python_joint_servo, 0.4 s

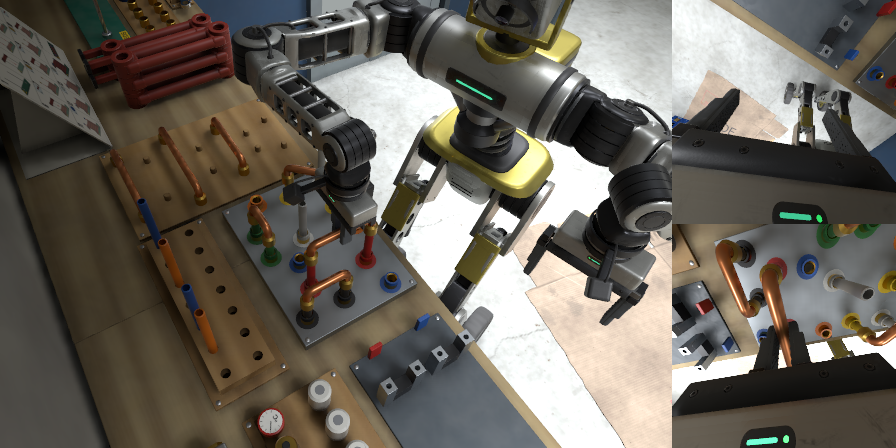R joints 95 20 -85 97 -84 96 94, 417 -31 959, 0 0 -100, -28 -96 0, 14. L joints 110 75 -80 122 -69 111 -129, 320 310 1043, 0 0 -100, 0 -100 0, 110. Torso joints 352. Base. Camera 827 283 1682, -46 -37 -81, -66 75 4
right.servo_j([1.661, 0.351, -1.479, 1.691, -1.474, 1.681, 1.634])
right.gripper.move(0.014)
left.servo_j([1.915, 1.313, -1.401, 2.129, -1.212, 1.941, -2.250])
left.gripper.move(0.110)
torso.move(0.352)
base.move(0.000, 0.000, 0.000)

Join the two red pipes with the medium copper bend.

right.servo_j([1.663, 0.351, -1.479, 1.692, -1.471, 1.683, 1.631])
right.gripper.move(0.036)
left.servo_j([1.916, 1.313, -1.400, 2.128, -1.211, 1.943, -2.250])
